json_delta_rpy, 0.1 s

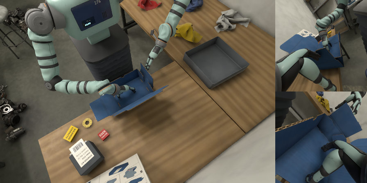R 373 -42 853, 9 1 -100, 12 99 2, 81, tips 14 -8 102, 18 90 104, 4 90 105. L 325 167 964, -6 -22 -97, -51 85 -16, 81, tips 12 10 103, 17 -90 104, 3 -90 105. Base. Camera 791 -160 1710, -41 19 -89, 53 84 -6

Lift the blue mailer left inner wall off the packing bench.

{"right": {"position": {"x": -0.4, "y": 1.0, "z": 0.2}, "grip": 0.88}, "left": {"position": {"x": -3.5, "y": 9.4, "z": -4.5}, "rotation": {"roll": -1.9, "pitch": -0.1, "yaw": 1.1}}}
